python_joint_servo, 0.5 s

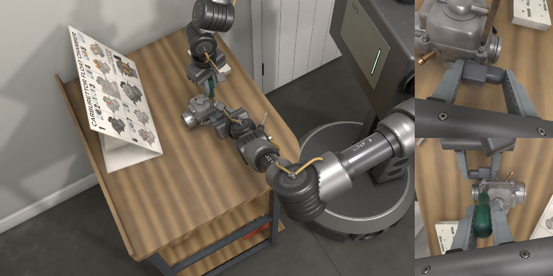R joints 125 7 -129 97 -52 31 -120, 537 -101 979, 0 0 -100, 88 47 0, 18. L joints 86 17 -118 100 -6 -10 -94, 523 -86 834, 19 -79 -58, -97 -24 0, 50. Torso joints 671. Base. Camera 623 654 1989, -3 -50 -86, -96 26 -12
right.servo_j([2.190, 0.116, -2.255, 1.687, -0.907, 0.542, -2.093])
right.gripper.move(0.018)
left.servo_j([1.493, 0.291, -2.068, 1.739, -0.099, -0.170, -1.642])
left.gripper.move(0.050)
torso.move(0.671)
base.move(0.000, 0.000, 0.000)

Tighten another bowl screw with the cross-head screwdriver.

right.servo_j([2.182, 0.116, -2.256, 1.686, -0.904, 0.534, -2.091])
right.gripper.move(0.008)
left.servo_j([1.492, 0.291, -2.068, 1.740, -0.097, -0.173, -1.646])
left.gripper.move(0.041)
